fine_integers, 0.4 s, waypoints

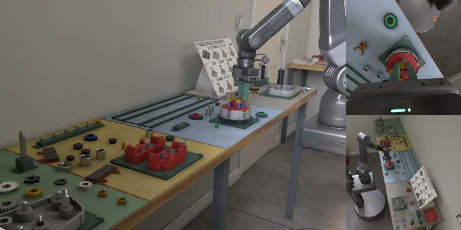R 390 169 950, 0 0 -100, -84 54 0, 19. Base. Camera -149 1552 1283, 51 -82 -27, -84 -53 3
38978,16865,94969,-15006,27577,61,1891,0,0,0

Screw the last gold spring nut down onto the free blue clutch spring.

38960,16841,94933,-13504,28351,58,3390,-4,-7,1
